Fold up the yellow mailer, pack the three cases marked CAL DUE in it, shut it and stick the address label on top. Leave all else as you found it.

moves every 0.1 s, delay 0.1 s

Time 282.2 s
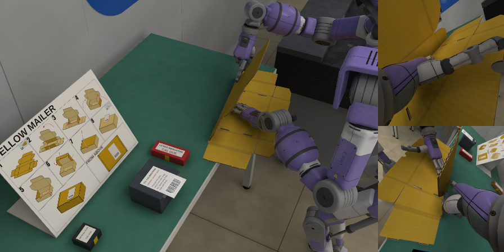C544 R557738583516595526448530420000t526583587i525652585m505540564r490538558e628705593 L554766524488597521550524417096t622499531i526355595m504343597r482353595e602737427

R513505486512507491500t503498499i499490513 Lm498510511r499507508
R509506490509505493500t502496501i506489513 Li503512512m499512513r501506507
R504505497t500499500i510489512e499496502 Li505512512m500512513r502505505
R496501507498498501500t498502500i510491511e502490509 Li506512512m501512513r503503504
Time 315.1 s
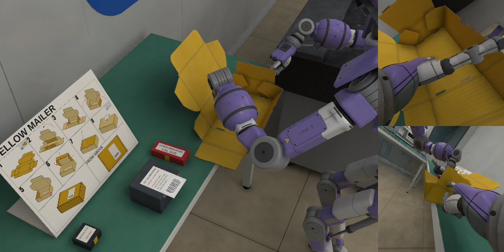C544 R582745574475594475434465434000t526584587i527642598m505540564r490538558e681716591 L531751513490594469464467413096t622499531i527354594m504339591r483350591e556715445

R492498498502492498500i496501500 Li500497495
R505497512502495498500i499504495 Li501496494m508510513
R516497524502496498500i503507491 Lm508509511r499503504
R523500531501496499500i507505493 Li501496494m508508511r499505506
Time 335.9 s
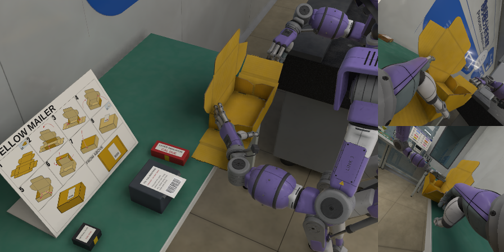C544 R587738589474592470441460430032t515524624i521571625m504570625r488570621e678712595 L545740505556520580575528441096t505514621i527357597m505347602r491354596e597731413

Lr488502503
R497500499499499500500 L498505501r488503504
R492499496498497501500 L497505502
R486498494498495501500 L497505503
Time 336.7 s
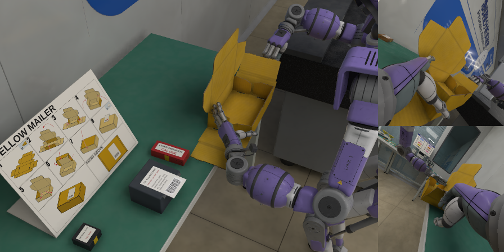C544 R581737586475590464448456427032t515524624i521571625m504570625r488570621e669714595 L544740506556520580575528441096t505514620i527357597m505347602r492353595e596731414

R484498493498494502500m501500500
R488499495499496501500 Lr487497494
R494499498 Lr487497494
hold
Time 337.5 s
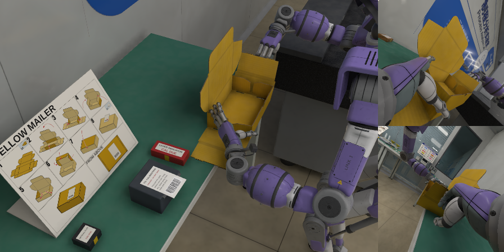C544 R574735582476588459456452424032t515524624i521571625m505570625r488570621e659715594 L544740506556520580575528440096t505514621i527357597m505347602r491348587e596731414

L497504503
L498504503498501496500
hold
hold
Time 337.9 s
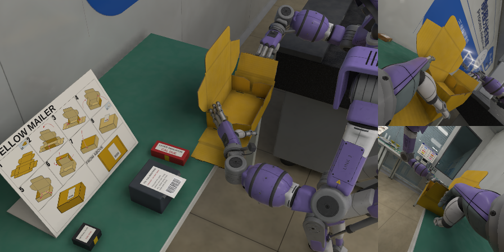C544 R574736582476588459456452424032t515524624i521571625m504570625r488570621e659715594 L543740507557521580574528439096t505514620i527357597m505347602r491348587e595731415

R496499496499499500500
R491498490497498501500
R485497484496497502500m501500500
R481495479495496503500
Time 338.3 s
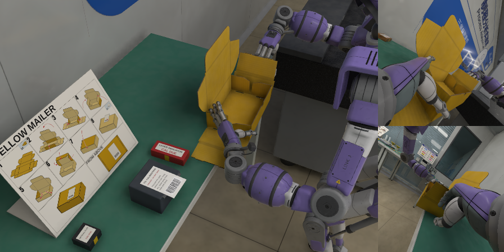C544 R572735580476587456457450425032t515524624i521571625m504570625r488570621e657716594 L543740507557521579574528439096t505514620i527357597m505347602r491347586e595731415

R479492475494496503500
R479490474494497503500
R481493474495499503500
R485498477498500501500
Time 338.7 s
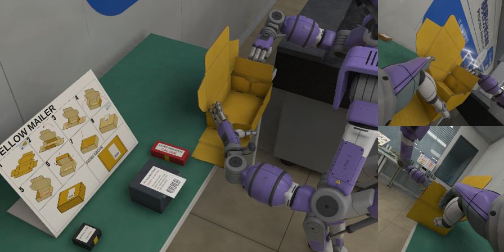C544 R564731569475582448464442427031t515524624i521571625m505570625r488570621e649719590 L543740507557521579574528439096t505514620i527357597m505347602r491347586e595731415

R488502482500500500500m499502501
R491504487501500500500 L500505500e497497496
R494504492i500505501m499503501
R497503497501500499500i500506502
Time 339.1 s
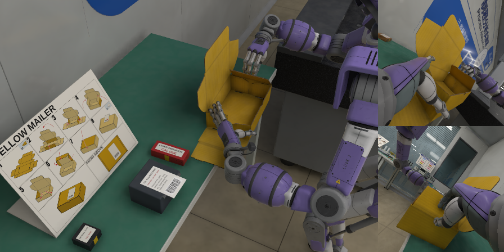C544 R559731562474581447464441428029t515524624i521567624m504569625r488570621e645721587 L543740507557521579574528439096t504514620i527357597m505347602r491347586e594730414

hold
Ri500505501 L500504500
Rm501500500
Rm500499500
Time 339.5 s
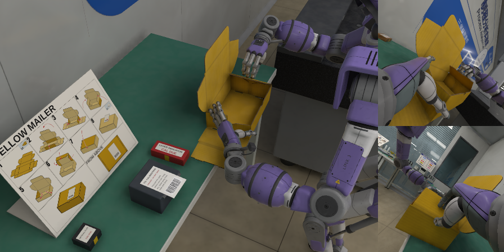C544 R558732561475581447464441427032t515524624i521569626m503572626r488570621e645721587 L543740507557521579574528439096t504514621i527357597m505347602r490347586e594730414

R497508499501500500500i501504501m500499500
R495515498503500499500
R494516497508501499500i500502500
R494514497513502499500i500498499
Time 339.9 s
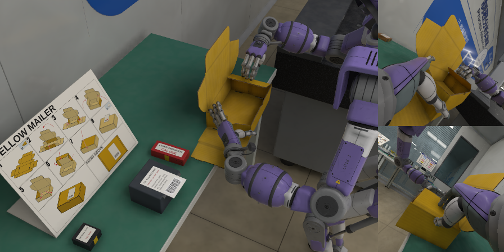C544 R557734560475582448464443426034t515524624i522573626m504571626r488570621e644721586 L543740507557521579574528439096t504513621i527357597m505347602r490347586e594730414

R494511498516503500500i499497499m500499500
R495511498518504500500m500498500
R496509498518504501500
R496508499518504503500i500499500
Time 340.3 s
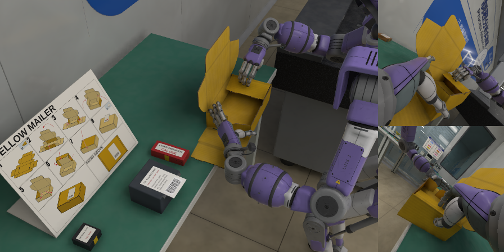C544 R555739560473591469461460417034t515523625i521571625m504571625r488570621e645720587 L543740507557521580574528439096t504513621i527357597m505347602r490347586e594730414

R495510499518504505500
R495510499517503506500i500498500m500498499
R496510500516502506500
R496510501516502507500t499502499
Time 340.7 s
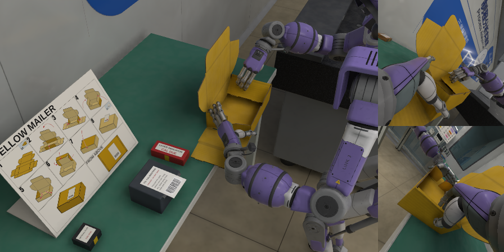C544 R553742560466594495458480411034t515522625i521572625m504570625r488570621e647720588 L543740507557521579574528439096t504513621i527357597m505347602r490347586e594730414

R496509501514502506500i500497500m500501500
R497507500512502505500t499503500
R498504501507501503500
R499503501r500496500 Lr488506509
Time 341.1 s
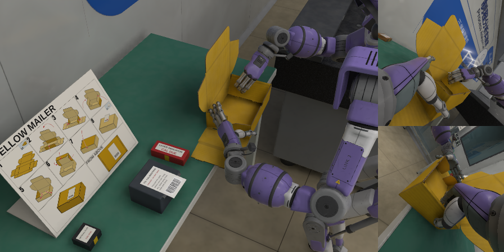C544 R551745560457589516457495410033t515522624i521571626m504570625r488570621e649721588 L543740507557521580574528439096t504513621i527357597m505347602r490347586e594730414

Rt501507499i500496499m500498500r500495500 Lr489508511
Rt501505499m500499500 Lr489509513
Rt501504499i500498499 L501505501r489508511
Rt501502499i500499500 Lr488505507
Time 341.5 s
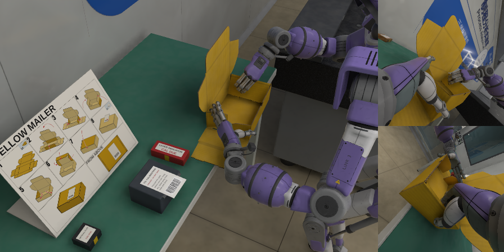C544 R551745560456588518457497410031t515523625i521570625m504569625r488566621e649721588 L543740507557521580575528440096t504513621i527357597m505347602r491351592e594730414

R499502502501500502500t501511498i500494499m500498500 Lr488504505
R499502503503500505500t503524493i500487497m500494498 L502505501498501495500r488502503
R499502504505500509500t504535487i499480494m500491497 Lr488500500
R498502505506500512500t504533486i499481494
